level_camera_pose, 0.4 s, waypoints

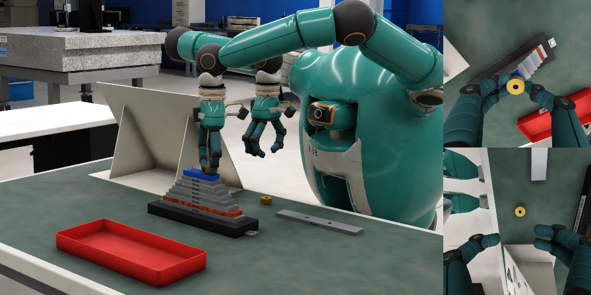R 113 377 1651, 0 100 0, -64 1 -77, 47, tips 0 -33 129, 12 32 131, -12 31 130. L -19 364 1477, -1 100 0, 24 0 -97, 18, tips 0 17 145, 12 -17 146, -12 -17 146. Base. Camera 499, 0 21 98, 100 -1 0
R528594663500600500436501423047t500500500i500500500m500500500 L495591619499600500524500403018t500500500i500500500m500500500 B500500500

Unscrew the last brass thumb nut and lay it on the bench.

L495591620499600500569500428002t500490496i500508498m500505498
